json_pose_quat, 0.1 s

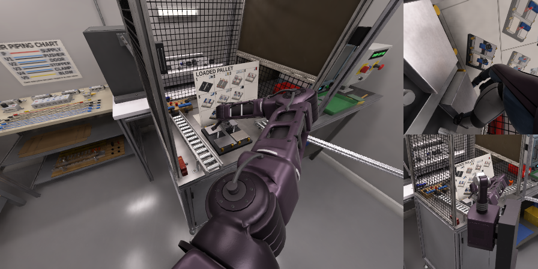R 257 -669 44, -39 -44 -81, 73 -68 1, 36, tips 13 6 104, 13 73 105, 5 38 53, -9 36 47, -18 35 43. Base. Head -60 43. Camera 91 -77 514, 36 -63 -68, -87 -50 0
{"arm": {"position": [0.257, -0.669, 0.044], "rotation": [0.129, 0.872, 0.380, -0.282], "gripper": 0.036, "thumb": [0.013, 0.006, 0.104], "index": [0.013, 0.073, 0.105], "middle": [0.005, 0.038, 0.053], "ring": [-0.009, 0.036, 0.047], "little": [-0.018, 0.035, 0.043]}, "base": [0.000, 0.000, 0.000], "head": [-1.050, 0.751]}

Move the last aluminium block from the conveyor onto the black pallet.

{"arm": {"position": [0.259, -0.668, 0.040], "rotation": [0.130, 0.872, 0.380, -0.281], "gripper": 0.021, "thumb": [0.014, 0.039, 0.097], "index": [0.016, 0.038, 0.098], "ring": [-0.009, 0.035, 0.047], "little": [-0.018, 0.034, 0.043]}}
